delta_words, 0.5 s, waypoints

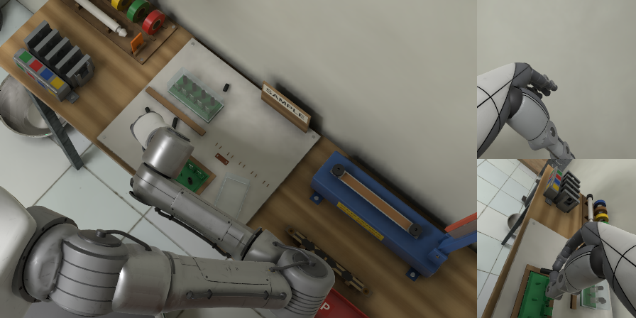R -157 1596 553, 16 99 0, -57 9 82, 0, tips 18 42 122, 20 60 123, 7 48 71, -11 45 63. L -309 966 660, 96 28 -7, -17 33 -93, 104, tips 9 10 133, 25 -112 135, 7 -113 135, -11 -113 131. Camera 1665, 1 95 32, 100 -1 0

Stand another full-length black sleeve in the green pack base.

R right 29 up 3 near 25 tipaway 20 cw 10 tipright 29 open 1t500505498i501495498m500500497r500500500 L right 0 tipaway 0
